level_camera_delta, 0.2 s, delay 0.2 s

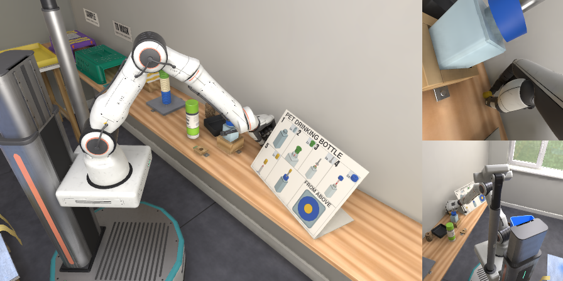R 245 814 1058, 45 89 4, 20 -15 97, 0, tips 21 59 177, 22 91 179, 8 62 106, -14 57 93, -30 55 85. Base. Camera 838, 0 60 80, 100 0 0

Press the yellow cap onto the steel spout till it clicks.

R499501507500500500516t500481500i499503499m500500500r500500500l500500500 B500500500
